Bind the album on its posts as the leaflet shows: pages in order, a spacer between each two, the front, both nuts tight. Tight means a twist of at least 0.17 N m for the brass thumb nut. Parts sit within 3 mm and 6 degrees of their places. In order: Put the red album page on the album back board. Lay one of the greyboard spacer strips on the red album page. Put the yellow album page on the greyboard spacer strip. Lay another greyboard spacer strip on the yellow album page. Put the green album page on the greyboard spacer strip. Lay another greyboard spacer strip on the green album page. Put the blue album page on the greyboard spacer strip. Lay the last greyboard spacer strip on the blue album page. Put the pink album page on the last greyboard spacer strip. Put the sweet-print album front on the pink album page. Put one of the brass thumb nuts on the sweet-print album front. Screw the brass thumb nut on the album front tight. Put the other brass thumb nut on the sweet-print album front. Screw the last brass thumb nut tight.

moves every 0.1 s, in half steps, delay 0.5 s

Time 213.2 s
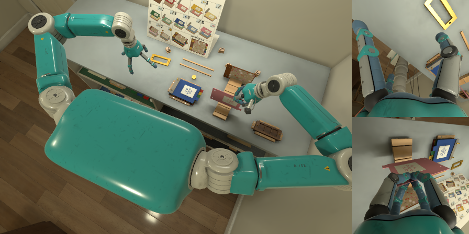C570 R551667335460589521476468592002t500493623i507500623m500508623r492500623e598614258 L443665381504600509545491589124t500569623i592500612m500432623r404500609e369613380

R444502563443500529500 L595468444535500481500
R447506559445502528500 L599470444534500482500
R455508550454502525500 L600484452527500486500
R465504539465500519500 L599496462522500489500
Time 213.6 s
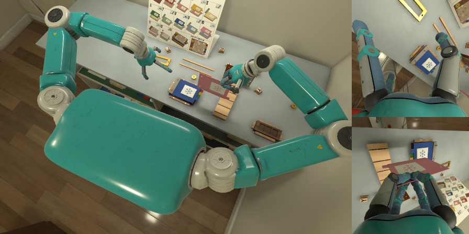C570 R535656345453588509478479595002t500493623i507500623m500508623r492500623e595615277 L460659371515594530543467584124t500569623i592500612m500432623r404500609e385611383

R481502523481500511500 L581508475514500492500
R492498507493500504500 L557512487e549502473
L527508495e521500488
L508500498
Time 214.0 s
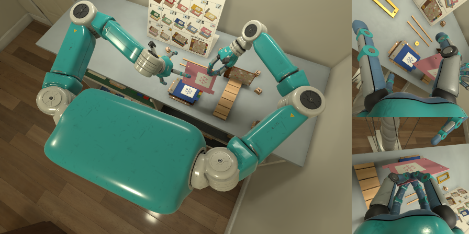C570 R521655360434569471478519596002t500493623i507500623m500508623r492500623e577624308 L485653359527579554536439571124t500569623i592500612m500432623r404500609e419605377

hold
Ri486499491r514499491
hold
Ri486499491r514499491
